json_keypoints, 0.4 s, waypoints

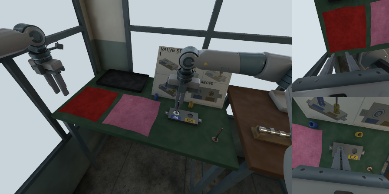R 554 -286 69, 0 0 -100, -50 -87 0, 5. L 710 272 142, 0 0 -100, -53 -85 0, 44. Base. Head -13 41. Camera 139 -20 533, 74 -17 -65, -23 -97 0
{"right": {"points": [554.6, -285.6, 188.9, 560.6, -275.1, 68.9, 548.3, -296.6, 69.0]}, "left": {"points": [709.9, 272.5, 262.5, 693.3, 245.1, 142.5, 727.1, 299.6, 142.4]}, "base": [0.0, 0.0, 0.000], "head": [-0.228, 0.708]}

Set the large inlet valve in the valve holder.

{"right": {"points": [554.4, -285.7, 187.4, 566.8, -264.3, 67.4, 542.1, -307.5, 67.5]}, "left": {"points": [709.9, 272.6, 262.5, 693.2, 245.2, 142.5, 727.1, 299.7, 142.5]}, "base": [0.2, 0.0, 0.001]}
